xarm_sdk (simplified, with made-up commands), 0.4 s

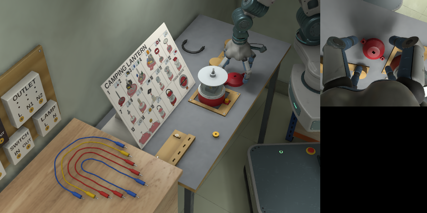R 368 -142 57, 0 0 -100, 89 45 0, 114, tips 0 -67 158, 66 0 158, 0 67 157, -66 0 158. Base. Camera 673 1286 1370, 1 -68 -73, -100 2 -3
arm.set_servo_cartesian([368.4, -141.9, 56.9, 180.0, -0.1, 117.0])
arm.set_gripper_position(606)
arm.move_thumb(0.0, -66.5, 157.8)
arm.move_index(66.4, 0.0, 157.5)
arm.move_middle(0.0, 66.7, 157.4)
arm.move_ring(-66.4, 0.0, 157.7)
base.move(0.0, 0.0, 0.0)

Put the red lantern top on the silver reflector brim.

arm.set_servo_cartesian([369.0, -141.4, 22.3, 180.0, -0.1, 117.0])
arm.set_gripper_position(607)
arm.move_thumb(0.0, -66.7, 157.8)
arm.move_index(66.8, 0.0, 157.5)
arm.move_ring(-66.8, 0.0, 157.6)
